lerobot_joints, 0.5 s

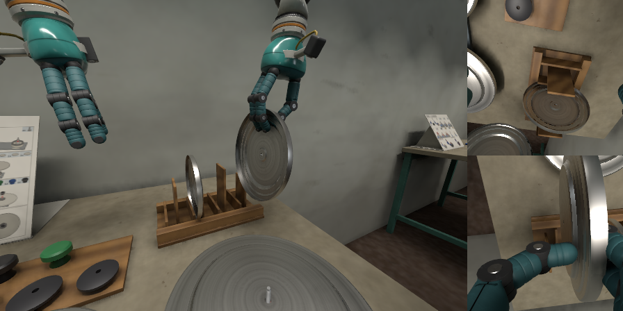R joints 133 74 -120 100 123 -71 -51, 470 -255 242, 0 9 -100, 1 100 9, 0, tips 0 16 130, 12 31 148, -12 32 148. L joints 100 44 -65 78 -80 90 64, 542 58 235, 1 -20 -98, 99 13 -1, 126, tips 0 75 145, 12 -74 147, -12 -74 147. Torso joints 469. Base. Head -24 14. Camera 193 -38 261, 89 -39 -24, -40 -91 0
{"right_j1.pos": 133.4, "right_j2.pos": 73.8, "right_j3.pos": -119.8, "right_j4.pos": 100.4, "right_j5.pos": 123.4, "right_j6.pos": -70.8, "right_j7.pos": -51.1, "right_grip.pos": 0, "right_thumb_x.pos": 0.0, "right_thumb_y.pos": 16.1, "right_thumb_z.pos": 129.7, "right_index_x.pos": 11.5, "right_index_y.pos": 31.0, "right_index_z.pos": 147.9, "right_middle_x.pos": -11.5, "right_middle_y.pos": 31.8, "right_middle_z.pos": 148.0, "left_j1.pos": 100.4, "left_j2.pos": 43.9, "left_j3.pos": -65.1, "left_j4.pos": 77.6, "left_j5.pos": -80.4, "left_j6.pos": 89.9, "left_j7.pos": 64.0, "left_grip.pos": 100, "left_thumb_x.pos": 0.0, "left_thumb_y.pos": 74.9, "left_thumb_z.pos": 145.4, "left_index_x.pos": 11.5, "left_index_y.pos": -73.7, "left_index_z.pos": 146.9, "left_middle_x.pos": -11.5, "left_middle_y.pos": -74.2, "left_middle_z.pos": 146.7, "t1.pos": 468.5, "forward.pos": 0.0, "left.pos": 0.0, "turn_left.pos": 0.0, "pan.pos": -23.8, "tilt.pos": 13.8}

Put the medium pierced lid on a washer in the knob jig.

{"right_j1.pos": 133.5, "right_j2.pos": 73.9, "right_j3.pos": -119.7, "right_j4.pos": 100.6, "right_j5.pos": 123.4, "right_j6.pos": -70.8, "right_j7.pos": -51.0, "right_grip.pos": 0, "right_thumb_x.pos": 0.0, "right_thumb_y.pos": 29.1, "right_thumb_z.pos": 115.2, "right_index_x.pos": 11.5, "right_index_y.pos": 15.1, "right_index_z.pos": 144.4, "right_middle_x.pos": -11.5, "right_middle_y.pos": 16.6, "right_middle_z.pos": 145.2, "left_j1.pos": 100.4, "left_j2.pos": 44.1, "left_j3.pos": -65.1, "left_j4.pos": 77.9, "left_j5.pos": -80.4, "left_j6.pos": 89.8, "left_j7.pos": 64.1, "left_grip.pos": 100, "left_thumb_x.pos": 0.0, "left_thumb_y.pos": 75.4, "left_thumb_z.pos": 145.5, "left_index_x.pos": 11.5, "left_index_y.pos": -73.6, "left_index_z.pos": 147.0, "left_middle_x.pos": -11.5, "left_middle_y.pos": -73.9, "left_middle_z.pos": 146.4, "t1.pos": 468.6, "forward.pos": -21.2, "left.pos": 37.1, "turn_left.pos": 0.0, "pan.pos": -23.7, "tilt.pos": 13.8}
